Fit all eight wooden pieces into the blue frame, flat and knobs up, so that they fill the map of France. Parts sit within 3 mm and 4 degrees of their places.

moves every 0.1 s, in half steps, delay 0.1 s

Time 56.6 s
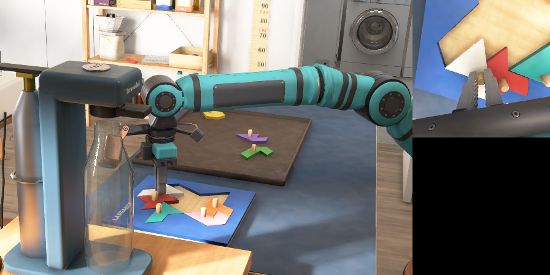C519 R479650584500600500532500405012

hold
hold
hold
R503498502499500502515
hold
hold
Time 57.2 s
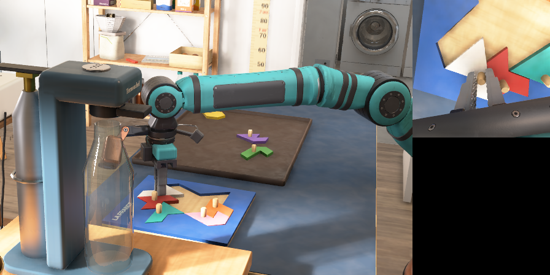C519 R479651585500600500532500405027

hold
R502496501
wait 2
R502474501
R504450505
R519436523500498500500
R538440546500496500500
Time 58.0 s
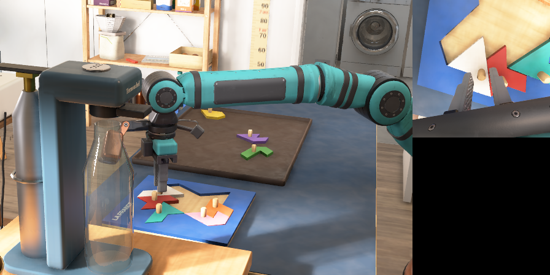C519 R479645585499600500533500405027

R560456575500490500500
R573470593500484500500
R582484600500478500500
R583492603500474500500
R585496604500472500500
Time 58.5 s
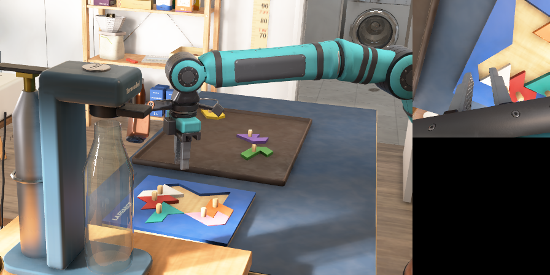C519 R494639604499600500544500410027

R583496606500470500500
R585496604500472500500
R585496604500472500500
R585496604501472498500
R583496606501472498500
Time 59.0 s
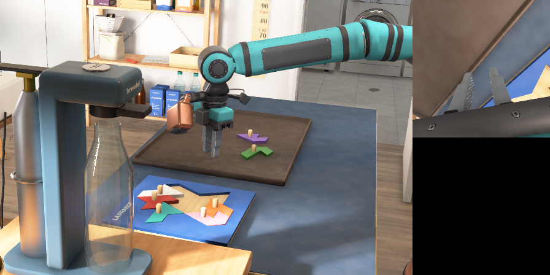C519 R512639627499600500563500422027

R583496606501472498500
R583496606500472500500
R585498604500472500500
R582500600500472500500
R574504591501474498500
